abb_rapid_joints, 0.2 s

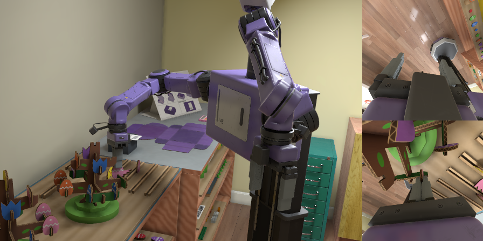R joints 66 77 100 120 59 89 14, 422 -284 938, 2 16 -99, 2 -99 -16, 5. L joints 155 -14 -57 118 52 -75 -47, 333 483 1149, 0 0 -100, 0 -100 0, 94. Torso joints 815. Base. Camera 922 1194 1560, -44 -86 -27, -90 44 6
T_ROB_R: MoveAbsJ [66.3,76.8,100.4,119.7,59.0,89.2,14.4], vmax, fine, tool0;
T_ROB_R: g_MoveTo 5.4;
T_ROB_L: MoveAbsJ [155.4,-14.0,-56.8,117.5,52.5,-74.8,-47.5], vmax, fine, tool0;
T_ROB_L: g_MoveTo 94.0;
Set_torso [815.0];
Set_base [0.0,0.0,0.0];

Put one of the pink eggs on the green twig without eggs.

T_ROB_R: MoveAbsJ [65.7,76.0,99.8,119.0,58.7,88.1,14.9], vmax, fine, tool0;
T_ROB_R: g_MoveTo 0.0;
T_ROB_L: MoveAbsJ [155.4,-13.9,-56.8,117.5,52.5,-74.8,-47.4], vmax, fine, tool0;
